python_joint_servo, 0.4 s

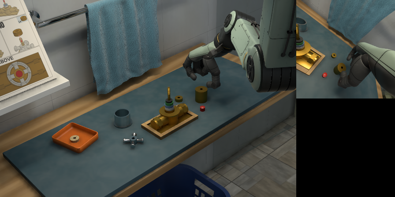R joints 58 3 85 25 -61 -46, 414 -364 76, 0 0 -100, 94 -34 0, 29, tips 22 23 129, 22 90 130, 8 52 89, -13 48 80. Torso joints 786. Camera -98 792 814, 45 -72 -53, -87 -50 -6
arm.servo_j([1.015, 0.059, 1.486, 0.445, -1.060, -0.796])
arm.gripper.move(0.029)
arm.move_thumb(0.022, 0.023, 0.129)
arm.move_index(0.022, 0.090, 0.130)
arm.move_middle(0.008, 0.052, 0.089)
arm.move_ring(-0.013, 0.048, 0.080)
torso.move(0.786)

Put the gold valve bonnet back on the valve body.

arm.servo_j([1.014, 0.073, 1.375, 0.471, -0.972, -0.845])
arm.move_index(0.022, 0.089, 0.130)
